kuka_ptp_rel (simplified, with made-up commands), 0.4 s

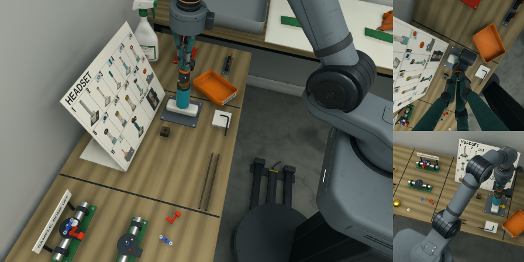R joints 8 7 39 89 -16 61 158, 614 -134 229, 0 0 -100, -18 -98 0, 10. Torso joints 812. Base. Camera 341 475 792, 19 -56 -81, -90 -42 8

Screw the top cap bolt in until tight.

PTP_REL {A1 0.87, A2 -1.19, A3 -0.10, A4 0.07, A5 0.00, A6 -0.05, A7 -6.32}
GRIP(23.1)
